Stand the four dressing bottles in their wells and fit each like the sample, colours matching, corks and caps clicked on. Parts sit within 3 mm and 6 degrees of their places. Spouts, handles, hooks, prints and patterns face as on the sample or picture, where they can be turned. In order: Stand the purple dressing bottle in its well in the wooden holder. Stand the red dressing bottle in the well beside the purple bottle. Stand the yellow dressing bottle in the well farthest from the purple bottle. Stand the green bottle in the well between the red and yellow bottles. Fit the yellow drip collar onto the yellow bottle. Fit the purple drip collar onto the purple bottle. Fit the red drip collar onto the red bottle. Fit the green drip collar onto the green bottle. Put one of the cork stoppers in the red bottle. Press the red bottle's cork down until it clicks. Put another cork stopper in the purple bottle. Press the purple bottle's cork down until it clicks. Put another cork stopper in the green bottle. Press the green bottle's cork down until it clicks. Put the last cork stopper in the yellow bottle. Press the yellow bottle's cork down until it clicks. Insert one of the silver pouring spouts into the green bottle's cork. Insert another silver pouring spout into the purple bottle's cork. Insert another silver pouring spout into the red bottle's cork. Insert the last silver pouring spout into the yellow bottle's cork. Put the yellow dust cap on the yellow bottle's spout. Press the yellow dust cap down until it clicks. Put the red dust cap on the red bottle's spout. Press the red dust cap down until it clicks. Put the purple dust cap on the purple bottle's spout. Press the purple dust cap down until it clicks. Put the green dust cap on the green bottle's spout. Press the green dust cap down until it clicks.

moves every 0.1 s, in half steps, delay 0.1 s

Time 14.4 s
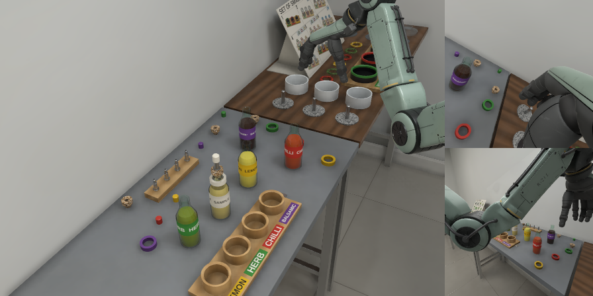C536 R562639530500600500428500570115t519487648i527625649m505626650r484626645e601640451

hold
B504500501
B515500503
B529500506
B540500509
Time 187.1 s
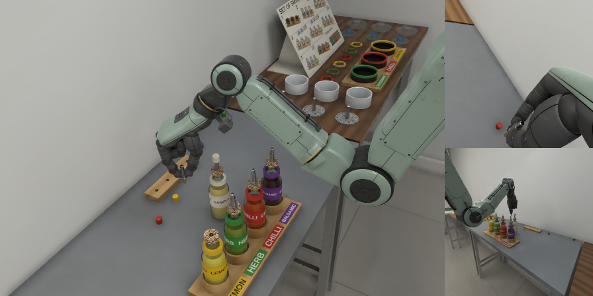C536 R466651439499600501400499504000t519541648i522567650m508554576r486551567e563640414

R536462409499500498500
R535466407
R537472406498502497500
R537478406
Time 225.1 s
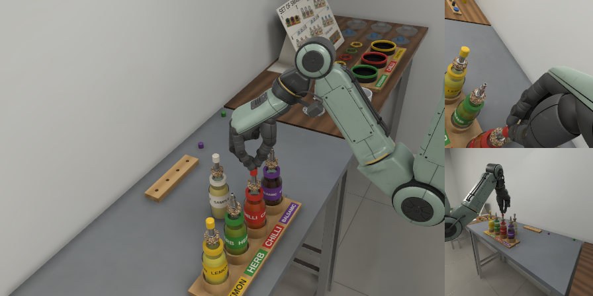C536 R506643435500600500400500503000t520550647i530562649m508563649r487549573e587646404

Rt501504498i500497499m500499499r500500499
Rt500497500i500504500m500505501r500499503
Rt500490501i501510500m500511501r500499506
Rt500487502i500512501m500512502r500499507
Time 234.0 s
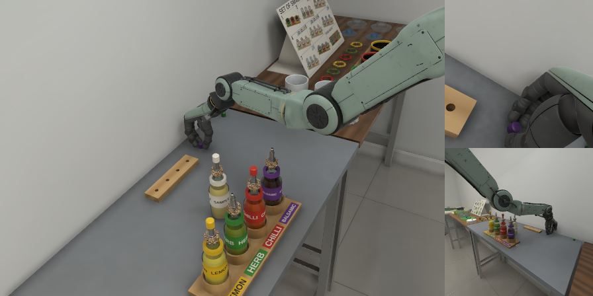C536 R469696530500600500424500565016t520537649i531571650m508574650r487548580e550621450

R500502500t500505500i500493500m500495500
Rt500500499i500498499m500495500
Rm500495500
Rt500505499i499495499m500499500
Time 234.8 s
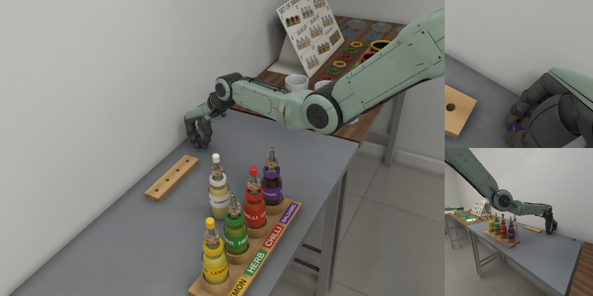C536 R469696530500600500424500565007t519541649i532565651m508568650r487548577e550621450

Rm500495498r500500497
R499496498r500500497
R499492498r500501497
R502480496
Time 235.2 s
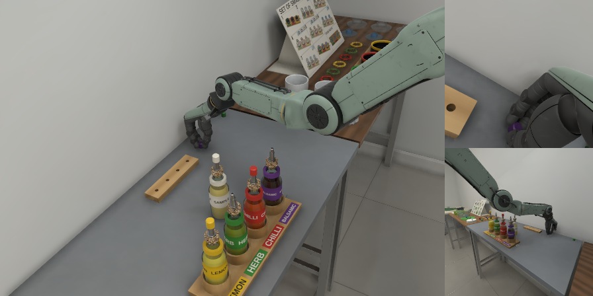C536 R469696530500600500424500565006t519541648i532565651m508568649r487549573e550621450

R508466490500498500500t502511497r500501497
R514454475500496500500i498493498r500501497
R523448462500494500500t502512497r500501497
R525446456500492500500t502514496i497491497m500494497r500501498
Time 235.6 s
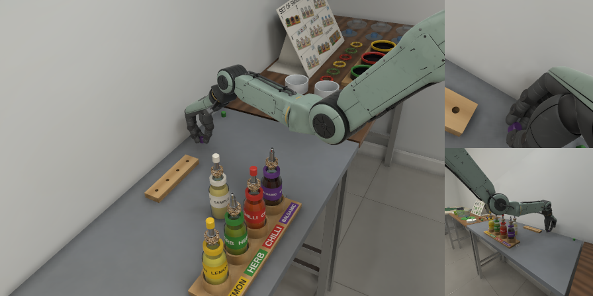C536 R471688526500600500422500563006t519541648i532565651m508568649r487550569e553625447

R531442449499492498500r500501498
R534438444497490500500
R537436438497488500500
R541434433499488498500
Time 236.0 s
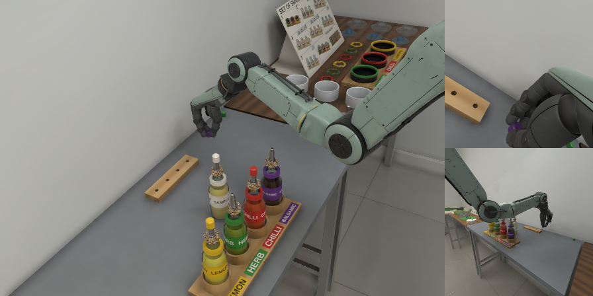C536 R478674514499600501418499558006t519541649i531565651m508568649r487551567e560633438

R544434430499486498500
R547436428497486500500
R547438428497486500500
R548438425498486497500
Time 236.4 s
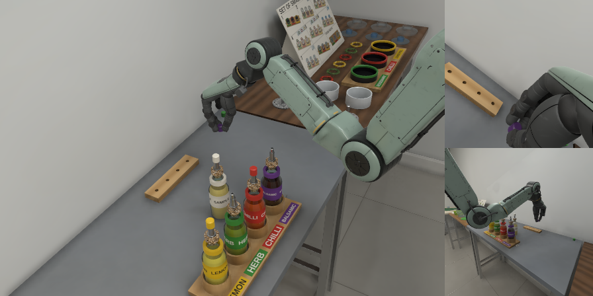C536 R488660499499600501413498549006t519541649i531565651m508568649r487551567e568638430

R549440424498486497500
R549444424497484500500
R552448425497486500500
R554450423498486497500
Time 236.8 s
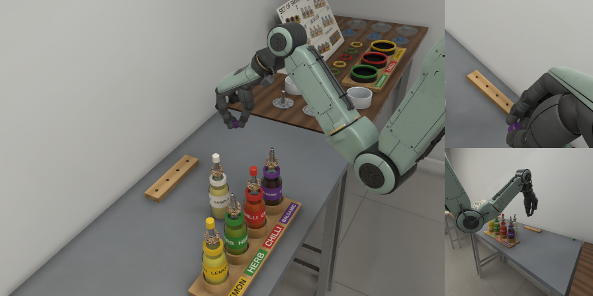C536 R499647482499600501408498539006t519541649i531565651m508568649r487551567e573641423

R557456421498486497500
R558462418496488498500
R556478422496490498500
R551496430499492498500
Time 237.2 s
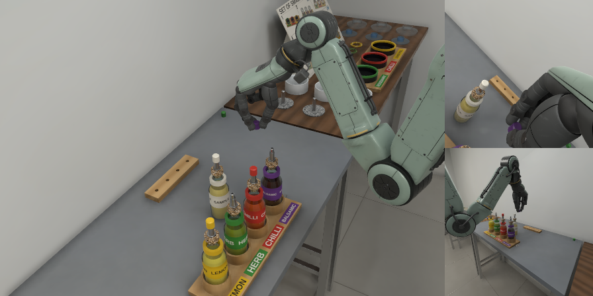C536 R511637464499600501405499531006t519541649i531565651m508568649r487551567e579644417

R536514450499494498500
R521528473
R508526490497498500500t503512496m499495498
R500512500497498500500t503509498i498492497m499496499
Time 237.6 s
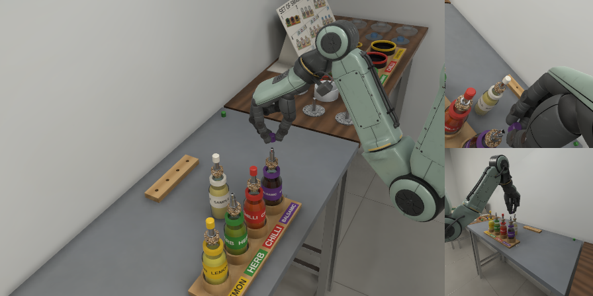C536 R519641455500600501404499528006t519541649i531565651m508568649r487551567e587646407

hold
hold
R500506493t502511497
R499512488
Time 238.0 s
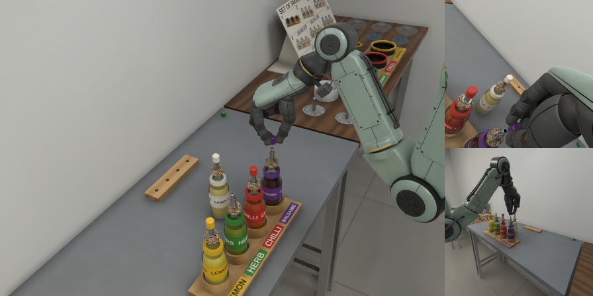C536 R518642455500600500404500527006t519540649i531565651m508567649r487551567e588646406

R497512492t502512497
R498510497
R500510500
R500510500
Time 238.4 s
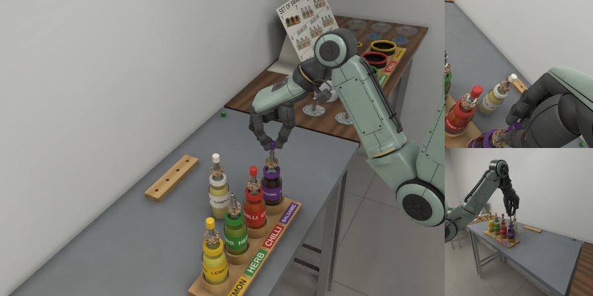C536 R518644453500600500404500527006t519541649i531565651m508567650r487551567e590646404

R500510500t502512496i498492497
R500510500
R500510500t502513496m500496498
R500510500i498491497
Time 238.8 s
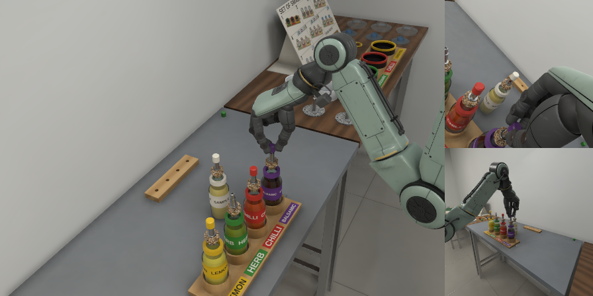C536 R518647454500600500404500527006t519541649i532565651m508567650r487551567e591646402

hold
Rt502513496
hold
Ri497491496
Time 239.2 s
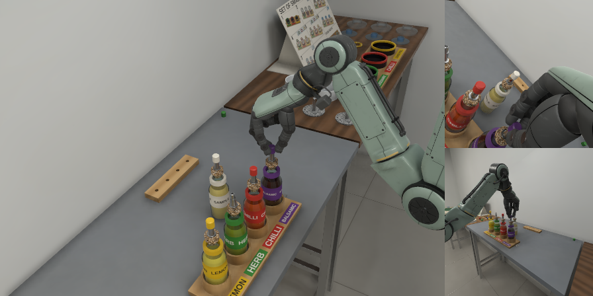C536 R518647454500600500404500527005t519541649i532565651m508567649r487551567e592646402

Rt501510497i498493497m500497498
Rt500503499i499498499m500499499
Rt501500500i500501500m500501500
Rt500499500
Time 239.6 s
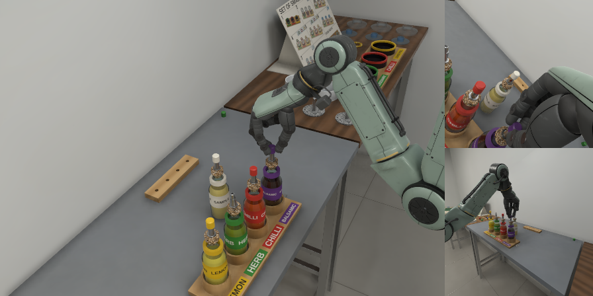C536 R518647454500600500404500527007t519540649i532565651m508568649r487551567e592646402

Ri500501500m500501500
Rt500499500i500501500m500501500
Rt500497500i500503500m500503500
Rt500496500i500504500m500505500
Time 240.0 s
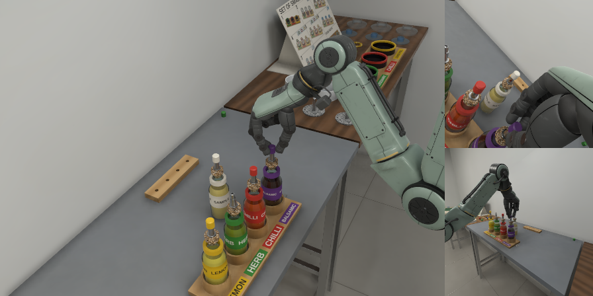C536 R518648454500600500404500527011t519538649i532568651m508569649r487551567e592646402

hold
Rt501500500i499504500m500502501r500498505
Rt500502500i499504500r500497508
R501492502t500503500i499502500r500497508
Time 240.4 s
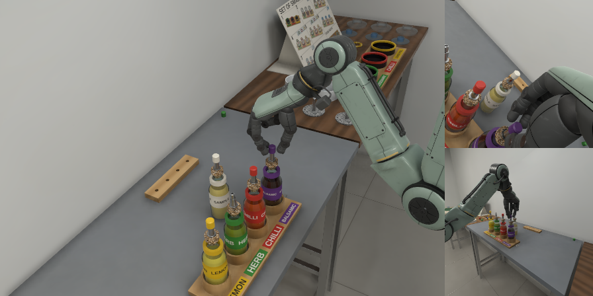C536 R518648454500600500404500527017t519536649i531573651m508573650r487549572e592646402

R501484502r500499507
R501484502r500500505
R501488502t500501500i500500499
hold
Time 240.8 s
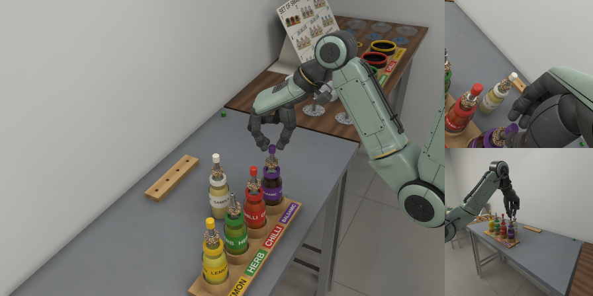C536 R518645454500600500404500527015t519538649i531573650m508573650r487548579e590646404

hold
R500498500
hold
Rt500502500i500499500m501498500
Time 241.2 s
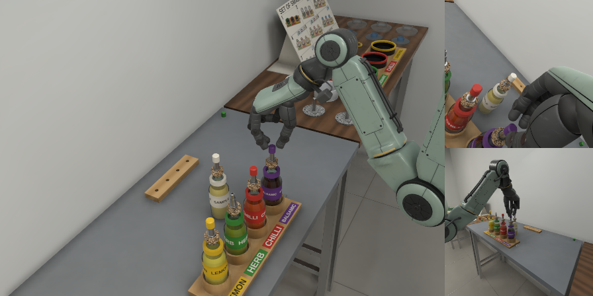C536 R518644454500600500404500527015t519539649i531573650m508573650r487548579e590646404

Rt500505500i500496500m501495500
Rt500505500m500495500
Rt500505500i500496500m500494500
Rt500505500i500496500m500494500
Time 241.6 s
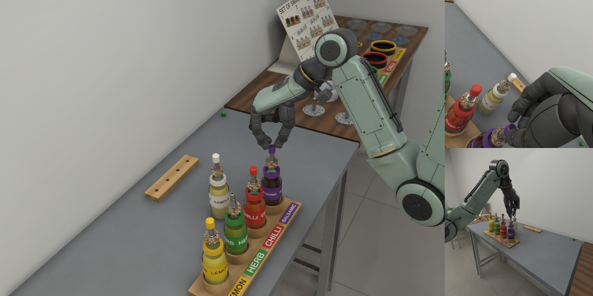C536 R518644454500600500404500527005t520544649i531569650m508568650r487548579e590646404

Rt500505500i500496500m500494500
Rt500500499i500495500m500499499
R500504500t500499499i500495500
R500506500t500504499i499499500m500497499
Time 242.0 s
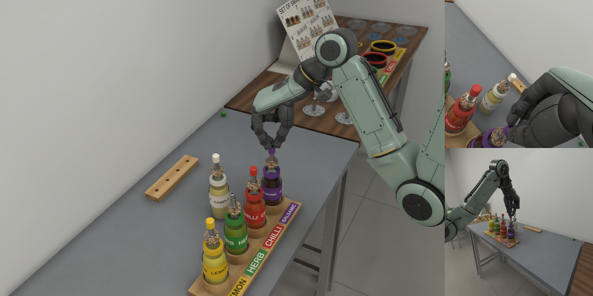C536 R518644454500600500404500527000t520546649i531565650m508564650r487548579e590646404

R500514500t500509498i499499499m499495499r500500498
R500522500r500501497
R502528499r500500497
R500536500r500501497
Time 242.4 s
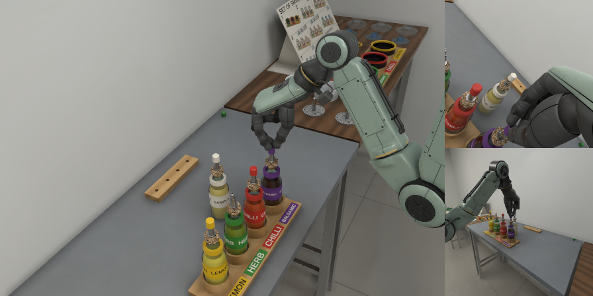C536 R518645454499600500404499527000t519547649i531565650m508563650r487549577e591646403

R497538500
hold
hold
R498538501
hold
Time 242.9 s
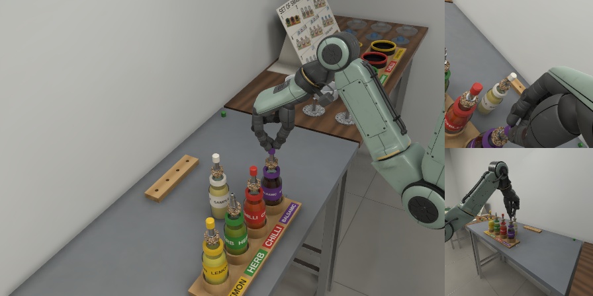C536 R518645454498600501404498527000t519547648i531565649m507563650r487549575e591646402

hold
R499526498
R499512498
R497500500
R500492500r500500499
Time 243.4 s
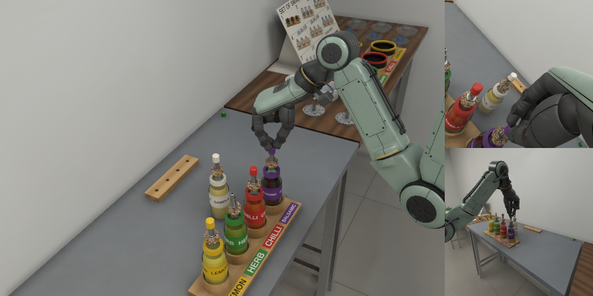C536 R518645454499600500404499527000t519547648i531565650m507563650r487549575e591646403

R500492500
hold
Rt501505498m500497498r500500499
R500500500t501506498i500498499r500501498
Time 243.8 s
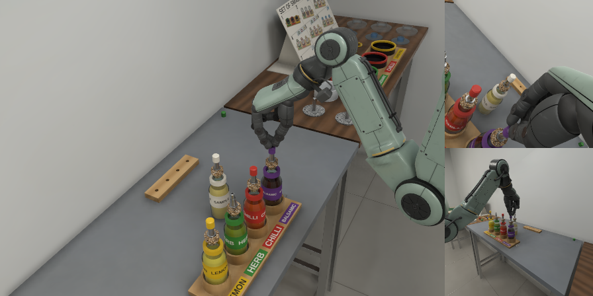C536 R518644454500600500404500527000t519550648i530564649m507562650r487549574e590646404

Rt501506498
Rt500501499i500501499m500501499r500500501
Rt500493501i500507501m500508501r500498505
Rt500487501i501510501m500512501r500499506
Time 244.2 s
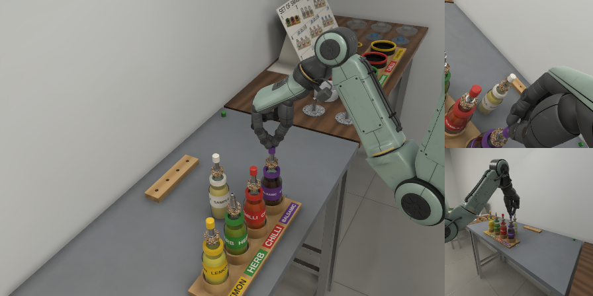C536 R518644454500600500404500527000t520551647i531565649m508563649r487550573e590646404

Rt500487501i500509501m500511501r500499506
hold
hold
hold
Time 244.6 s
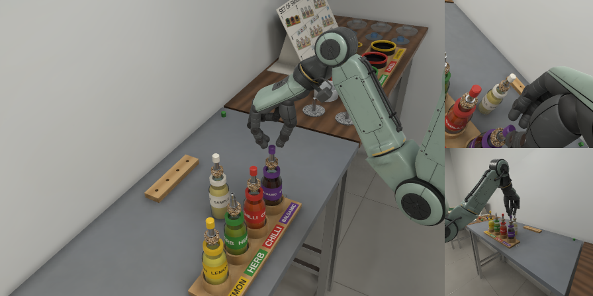C536 R518644454500600500404500527018t520538648i531575650m508575650r487548580e590646404

hold
R500504500
R499508498
R499512498
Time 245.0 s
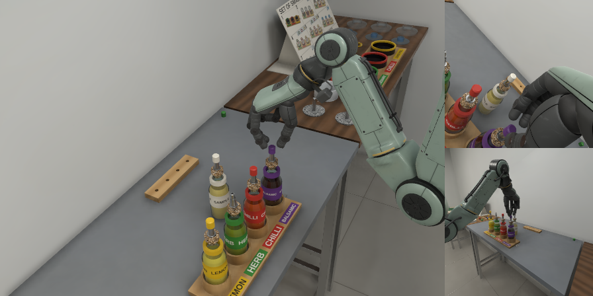C536 R518644454500600500404500527019t520537648i531575650m508575650r487548580e590646404

R500514500
R500514500
R500512500
R500508500
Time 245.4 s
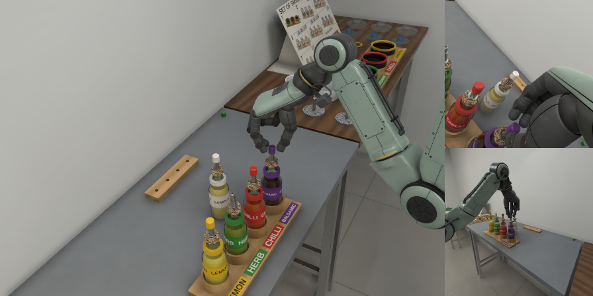C536 R518647454500600500404500527019t520537648i531575650m508575650r487548580e591646402

hold
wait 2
Rt500503500i500497500m500496500
Rt500504500i500495500m500495500
Ri500495500m500495500
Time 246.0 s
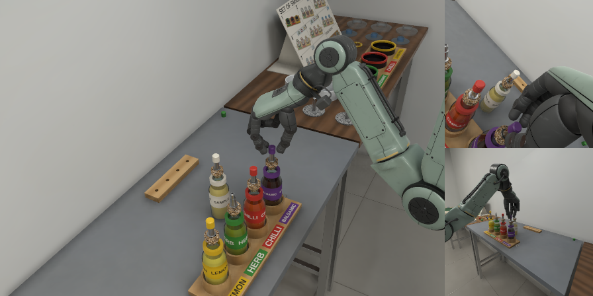C536 R518648454500600500404500527018t520538648i531574650m508574650r487548580e592646402

Rt500504500i500495500m500495500
Rt500499500i500495500m500495500
Ri500499500m500499500
Rt500505499i499498499m500499499r500500499
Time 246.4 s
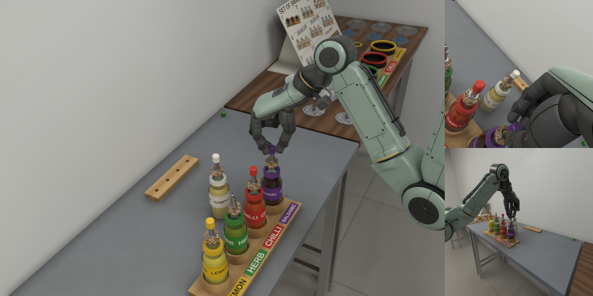C536 R518648454500600500404500527010t520540649i531569650m508568651r487548580e592646402

Rt501512497i499497498m500498498r500500496
Rt501514496i499495498m500495497
Rr500500496
Ri499493498m500494498r500500497
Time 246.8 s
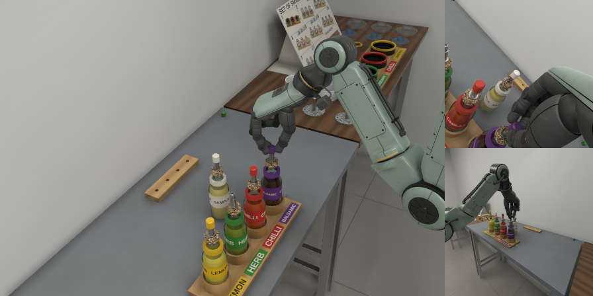C536 R518648454500600500404500527007t520542648i531569650m508568650r487548576e592646402

R500498500r500500497
R500494500r500500497
R500488500r500501497
R500488500
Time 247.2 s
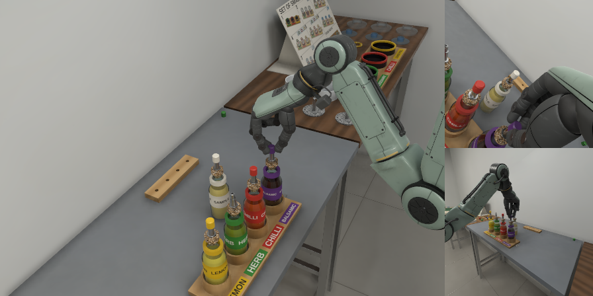C536 R518647454500600500404500527007t520542648i531568650m508568650r487548573e592646402

Rr500501497
hold
hold
R502506499r500501498
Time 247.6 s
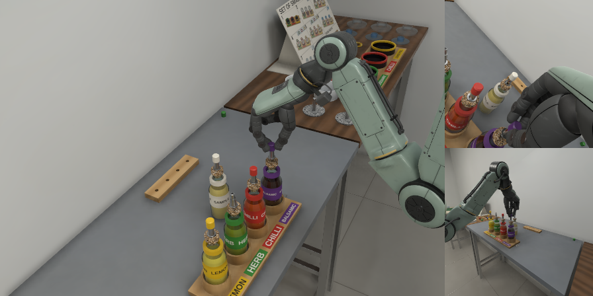C536 R518646454500600500404500527007t520542648i531568650m508568650r487550569e591646403

R501512502
R501514502
R500510500
hold
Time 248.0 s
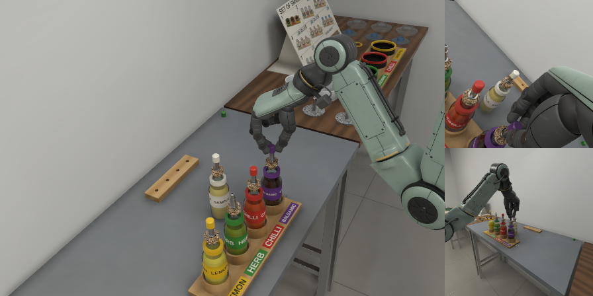C536 R518648454500600500404500527007t520542648i531568650m508568650r487551568e592646402

hold
R500504500t501506499i499497499m500497499
Rt500501500i500500501m500499500
R500504500t500499500i500501500m500501500
hold
Rt500499500i500501499m500502500
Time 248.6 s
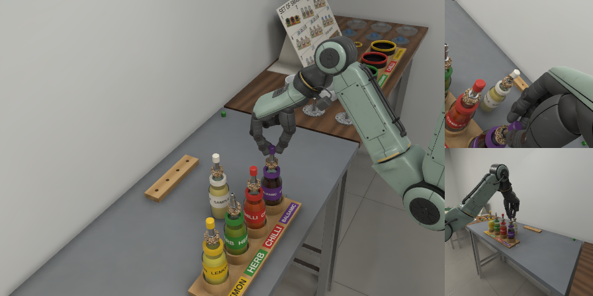C536 R518648454500600500404500527009t520541649i531569651m508568650r487551567e592646401

Ri500501500m500502500
Rm500501500
R500488500t500497500i500504500m500504500
R500472500t500493500i500508500m500509500r500499505
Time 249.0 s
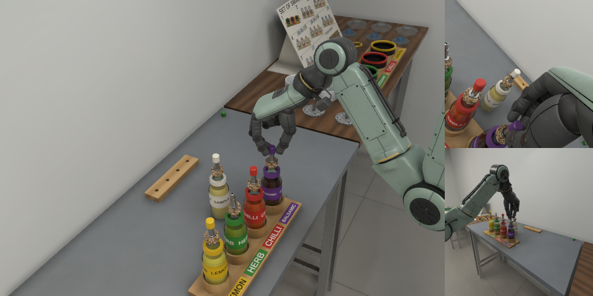C536 R518648454500600500404500527012t520540648i531571650m508570650r487551567e592646402

R501466509500504500500t500489500i500511500m500512500r500499506
R503468525500506500500t500488500i500511500m500512500r500499506
R504470551500512500500i499508500m500508500r500499507
R505474577500520500500t500496500r500499506
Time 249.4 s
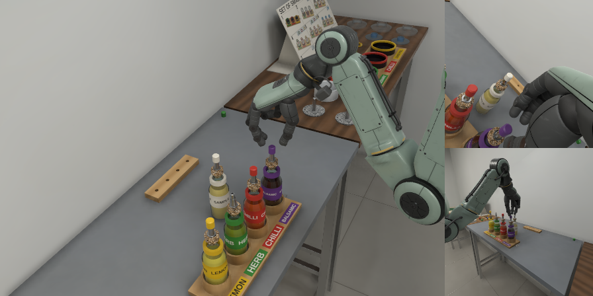C536 R519641458499600500405499530036t520528649i531583650m508584650r487549574e586645409

R502478594499526498500t500499500
R499482600500528497500r500500502
R497486600502530499500
R495488601503534500500
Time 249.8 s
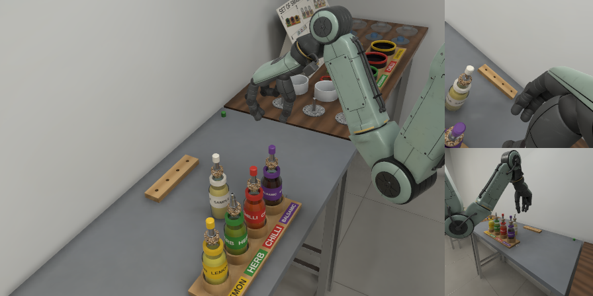C536 R519637476500600499411501546041t520526648i530586650m508586650r487548579e580643419

R492490601503534500500
R488494598502534499500
R484496596502536499500
R481498596503536500500
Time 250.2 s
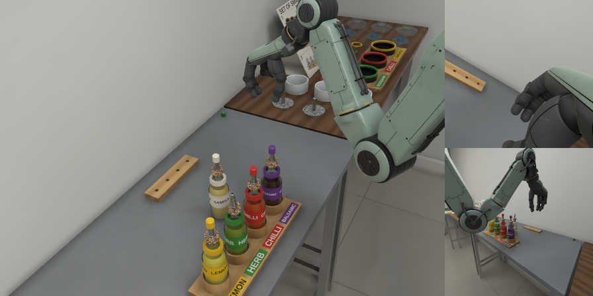C536 R517635501500600499428501569041t520526648i530586650m508586650r487549580e573638434

R480500594503536500500
R478500594503536500500
R475502593503536500500
R472504593503536500500
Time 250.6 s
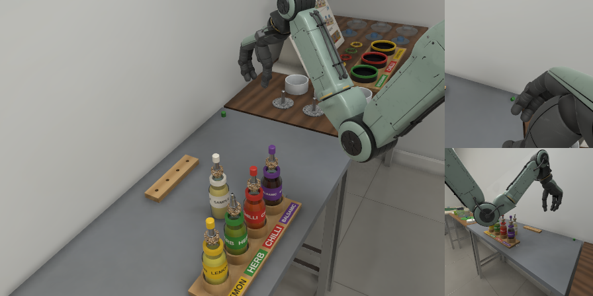C536 R513635519500600499447501585041t520526648i530586650m508586650r487549580e568633442

R469506592504534499500
R465508593504534499500
R462510592503534500500
R462510590503532500500
